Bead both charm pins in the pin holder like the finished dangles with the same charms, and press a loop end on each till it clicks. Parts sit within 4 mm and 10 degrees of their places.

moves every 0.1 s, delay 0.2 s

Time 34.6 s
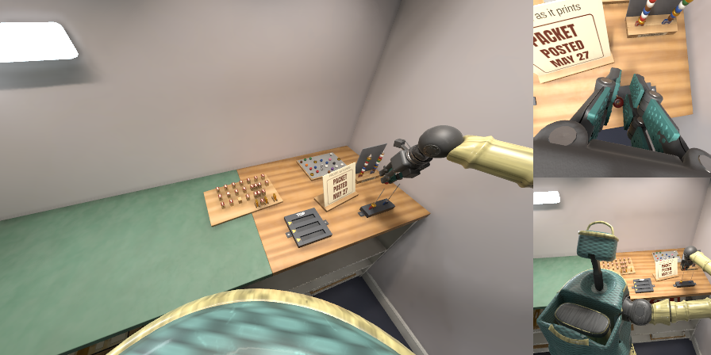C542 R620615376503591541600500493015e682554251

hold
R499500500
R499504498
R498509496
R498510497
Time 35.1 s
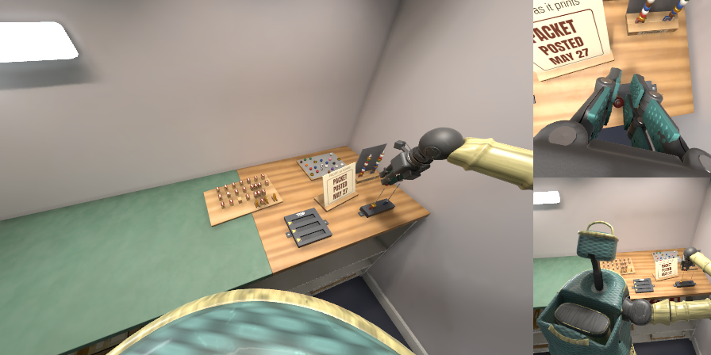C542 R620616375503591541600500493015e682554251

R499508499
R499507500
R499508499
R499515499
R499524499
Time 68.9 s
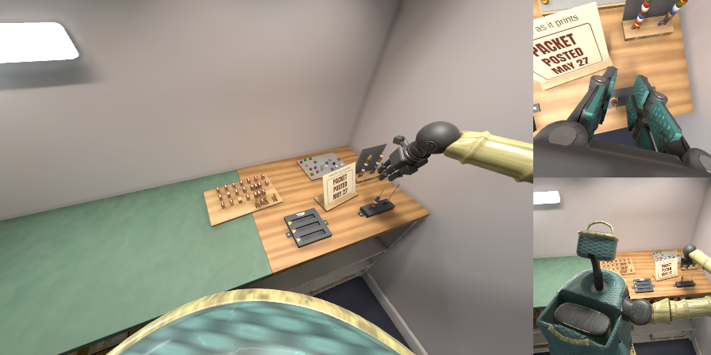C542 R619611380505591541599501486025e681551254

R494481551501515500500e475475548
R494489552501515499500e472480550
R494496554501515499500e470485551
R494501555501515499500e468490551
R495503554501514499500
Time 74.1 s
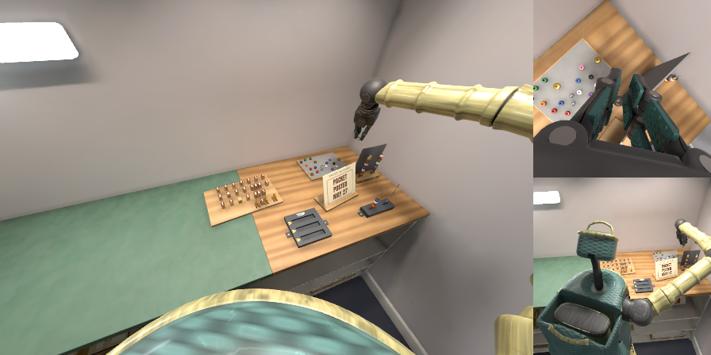C542 R614602435526591533579500438015e649535308

R505499446499486500500e535511451
R505501447499486500500
R505505447499485501500
R505511448499485501500
R504519451499485500500
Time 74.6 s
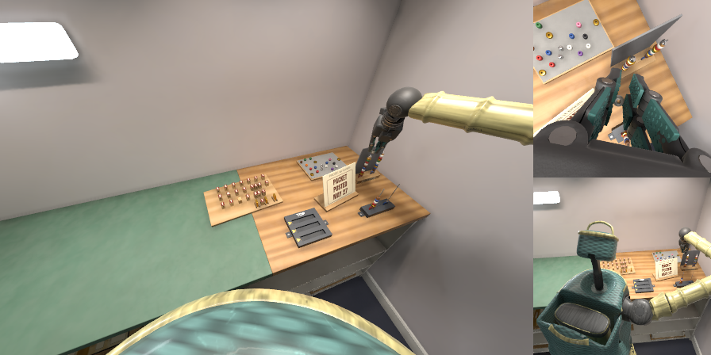C542 R617601406516591538592500461015e668538281

R503524456499486500500
R502525463499488500500
R502521471499491500500
R501516480499494500500
R500510487499496501500
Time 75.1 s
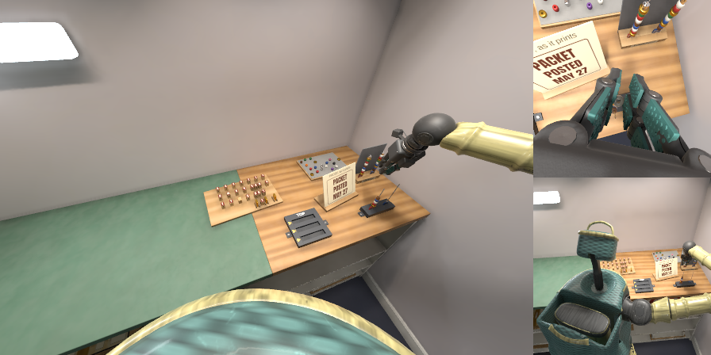C542 R619610382506591541599500486015e680549257

R499505493
R500501497500499500500
hold
hold
R499506498
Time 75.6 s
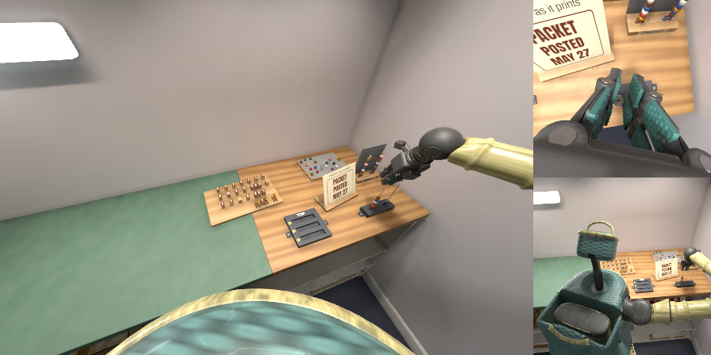C542 R620615375503591541600500493015e682553251

R499511496
R499512496
R499509498
R499508499
R499510500e501507501
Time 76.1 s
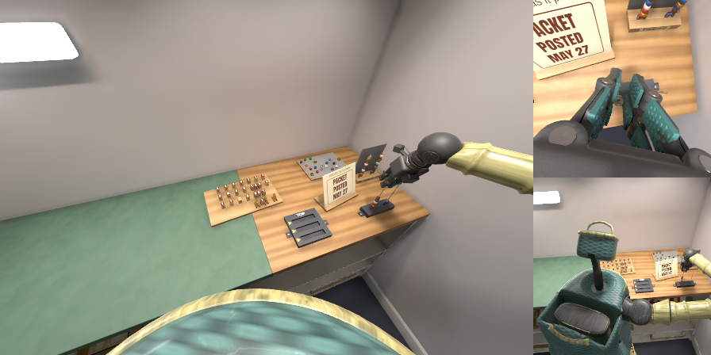C542 R620619374503591541600500493015e683554250

R499517500
R500524500
R499523500
R499518499
R499508499
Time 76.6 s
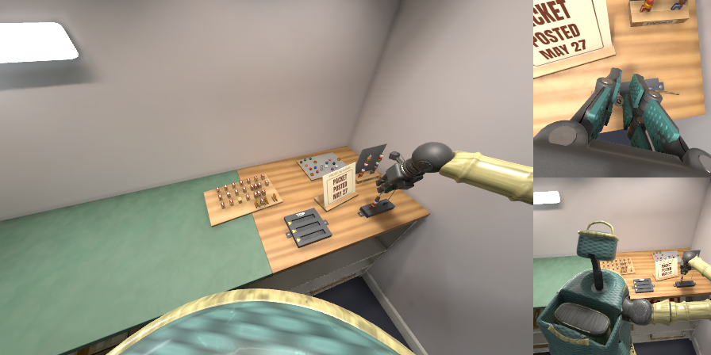C542 R620627374503591541600500493015e683557251

hold
hold
R499500500500500500508
hold
hold
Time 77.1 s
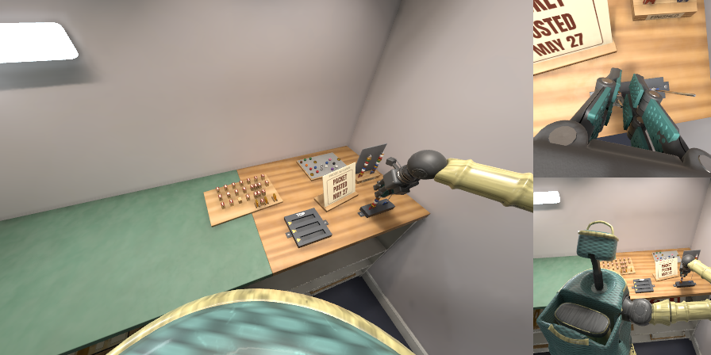C542 R619632374503591541600500493015e683558251

R500499500
R500497500
R499488500
R499477501
R498465502
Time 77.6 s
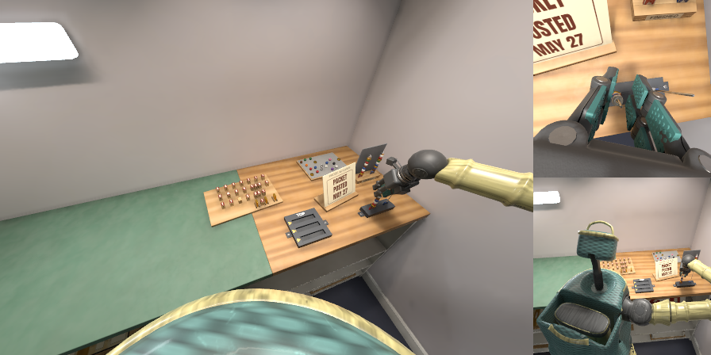C542 R620631374503591541600500493023e683558251

R496458504500501500500
R490459513500506500500
R483463523499513500500
R476468532499517499500e481470546
R472473537500518499500
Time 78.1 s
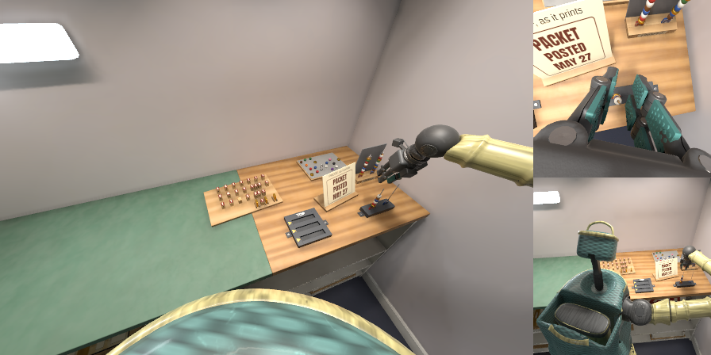C542 R617612378505591541599501487023e681552253

R470483539500518500500
R468491541500519500500
R467500542500518499500
R467505543501517499500
R467506542501517500500e459492555
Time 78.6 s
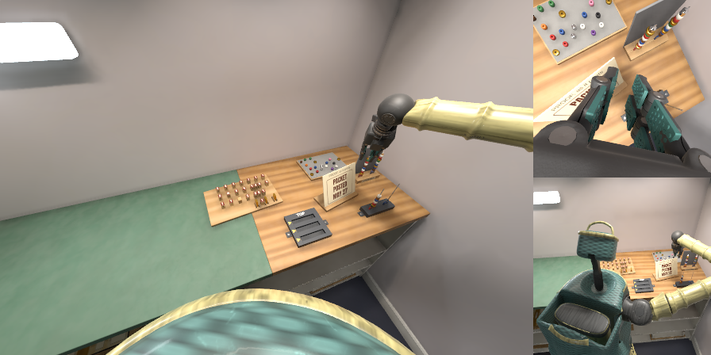C542 R602602398518592535589500454023e667536281

R467506541501518500500e457496553
R467506542501518500500
R467506542501517500500
R467507541501517499500
R469509539501517499500
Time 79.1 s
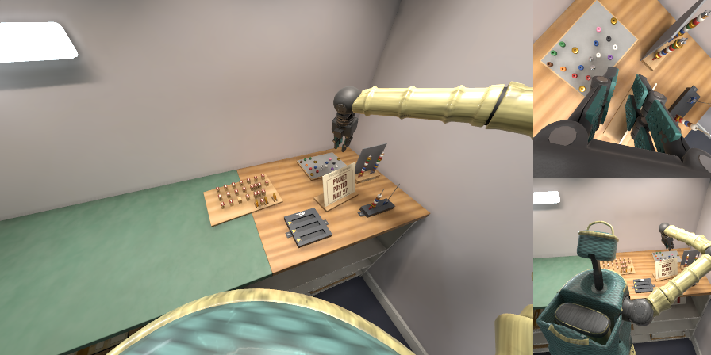C542 R584606421529592528569500428023e644531311

R472516535501517500500
R477524529501515500500
R484537521501509500500
R490547514
R496552507
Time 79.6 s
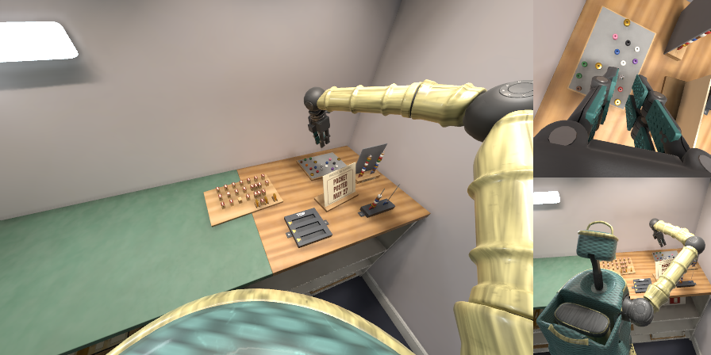C542 R569615440536591518544500410023e619535333

R500551502e499528509
R501545499
R501537499
R501527500
R500517500
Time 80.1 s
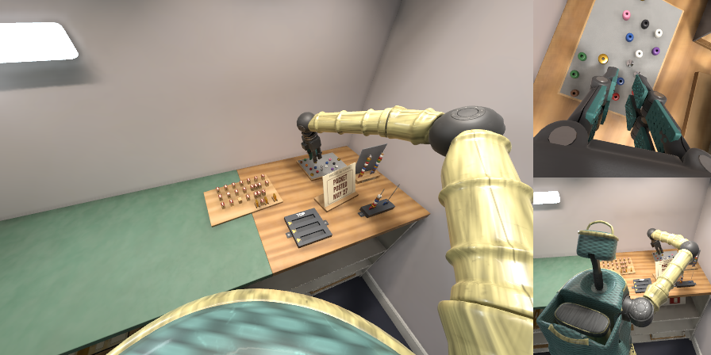C542 R567641443537591518543500410023e613549340

R500508499
hold
hold
hold
R500509500
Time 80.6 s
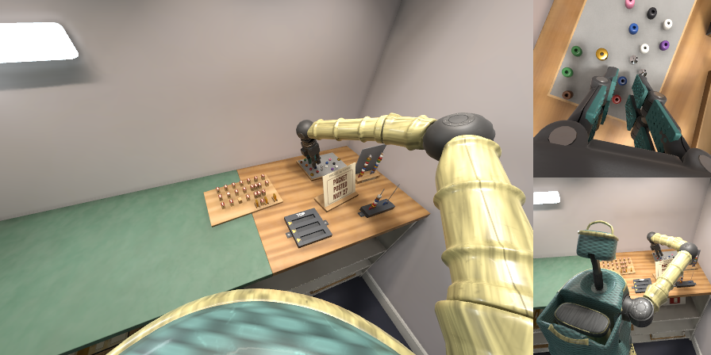C542 R567648443536591518544500410023e613553341

R499518500
R499520499
R500514500
hold
R499501499
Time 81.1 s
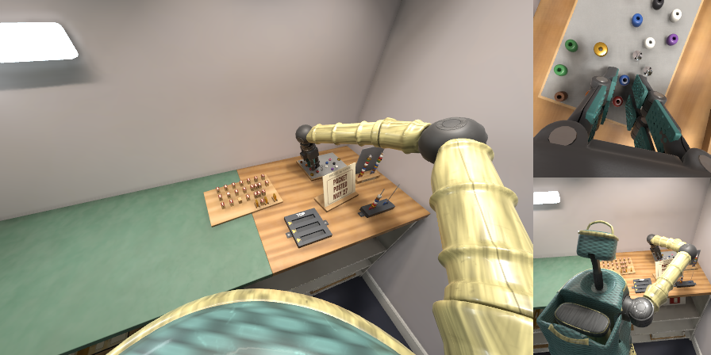C542 R567654442536591518544500410023e612556342

hold
R500500500
hold
hold
R499499500500500500490
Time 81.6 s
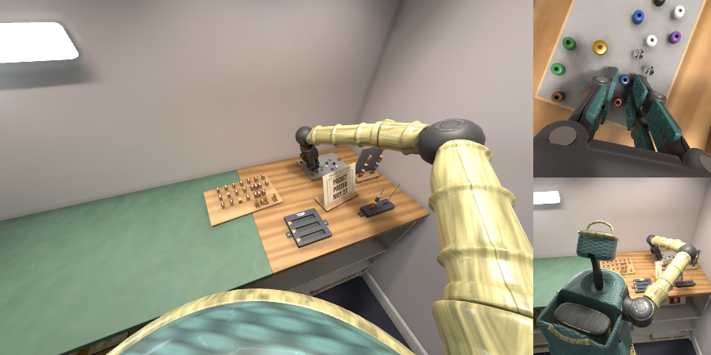C542 R568655443536591518544500410023e612557342

hold
hold
hold
R500494500
R500483500
